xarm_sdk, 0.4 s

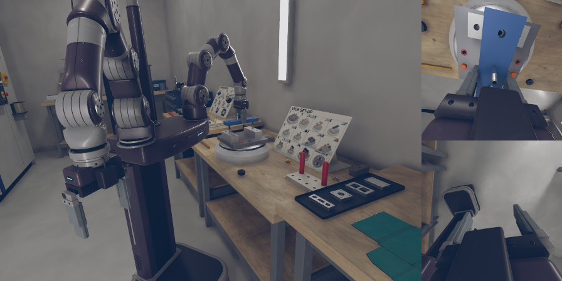R 269 -478 255, 0 0 -100, 0 -100 0, 94. L 129 555 214, 0 -1 -100, 79 -61 1, 56. Base. Camera 685 -720 537, -50 81 -30, 86 50 -6
right.set_servo_cartesian([269.0, -478.4, 255.1, -180.0, 0.1, 0.0])
right.set_gripper_position(850)
left.set_servo_cartesian([129.2, 555.5, 214.2, 179.5, 0.5, 52.3])
left.set_gripper_position(505)
base.move(0.0, 0.0, 0.0)

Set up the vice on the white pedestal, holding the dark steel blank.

right.set_servo_cartesian([268.9, -478.6, 255.0, -179.9, 0.0, 0.0])
left.set_servo_cartesian([129.6, 554.8, 210.5, 180.4, 0.4, 52.8])
left.set_gripper_position(414)
